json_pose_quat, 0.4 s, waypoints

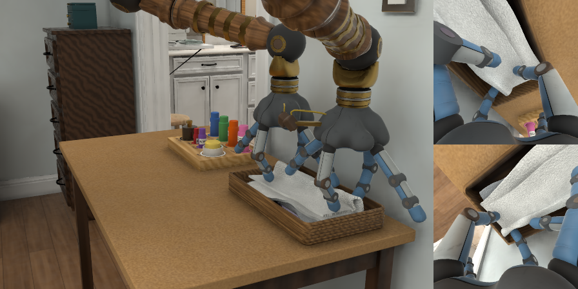R 734 -303 62, 0 0 -100, 97 22 0, 42, tips 0 -31 179, 145 0 157, 0 31 179, -146 0 157. L 717 -101 57, 0 1 -100, -97 -23 0, 50, tips 0 35 179, 146 0 157, 0 -35 179, -146 0 158. Base. Camera 162 -975 408, 40 88 -27, 91 -41 0
{"right": {"position": [0.734, -0.303, 0.062], "rotation": [0.001, -0.623, -0.782, -0.002], "gripper": 0.042, "thumb": [0.000, -0.031, 0.179], "index": [0.145, 0.000, 0.157], "middle": [0.000, 0.031, 0.179], "ring": [-0.146, 0.000, 0.157]}, "left": {"position": [0.717, -0.101, 0.057], "rotation": [0.003, -0.785, 0.619, 0.003], "gripper": 0.050, "thumb": [0.000, 0.035, 0.179], "index": [0.146, 0.000, 0.157], "middle": [0.000, -0.035, 0.179], "ring": [-0.146, 0.000, 0.158]}, "base": [0.000, 0.000, 0.000]}

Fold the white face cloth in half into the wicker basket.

{"right": {"position": [0.778, -0.303, 0.084], "index": [0.146, 0.000, 0.157]}, "left": {"position": [0.762, -0.101, 0.081], "gripper": 0.051, "middle": [0.000, -0.036, 0.179]}}
